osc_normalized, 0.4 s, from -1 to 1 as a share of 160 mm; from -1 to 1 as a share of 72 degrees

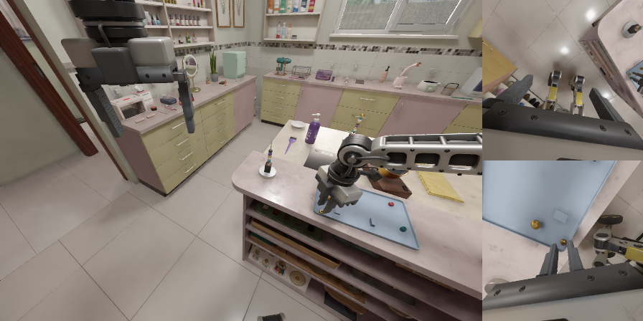R 389 -298 772, 0 0 -100, -99 -12 0, 18. L 388 110 1065, 0 0 -100, 0 -100 0, 110. Base. Camera 125 -9 1195, 77 -8 -64, -11 -99 0

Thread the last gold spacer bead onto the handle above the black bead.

[0.004, -0.007, 0.003, -0.001, 0.000, 0.212, 0.67, 0.000, 0.000, 0.000, 0.000, 0.000, 0.000, -1.00, 0.000, 0.000, 0.000]
